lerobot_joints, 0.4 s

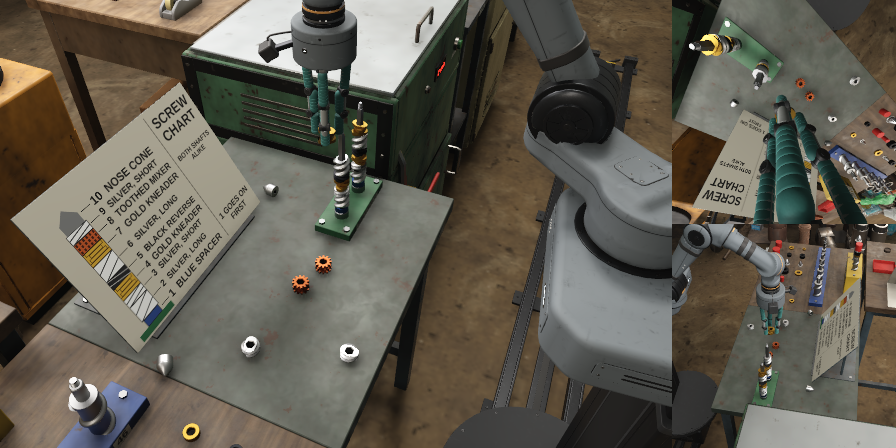R joints 46 -39 27 96 -18 68 80, 541 -155 269, -1 1 -100, -96 28 1, 31. Torso joints 820. Base. Camera 265 612 841, 23 -67 -70, -95 -32 -1
{"j1.pos": 45.8, "j2.pos": -39.0, "j3.pos": 26.5, "j4.pos": 95.6, "j5.pos": -18.2, "j6.pos": 68.4, "j7.pos": 80.5, "grip.pos": 24, "t1.pos": 819.6, "forward.pos": 0.0, "left.pos": 0.0, "turn_left.pos": 0.0}

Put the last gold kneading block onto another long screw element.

{"j1.pos": 48.6, "j2.pos": -34.6, "j3.pos": 27.2, "j4.pos": 93.0, "j5.pos": -19.1, "j6.pos": 70.8, "j7.pos": 76.1, "grip.pos": 20, "t1.pos": 819.6, "forward.pos": 0.0, "left.pos": 0.0, "turn_left.pos": 0.0}
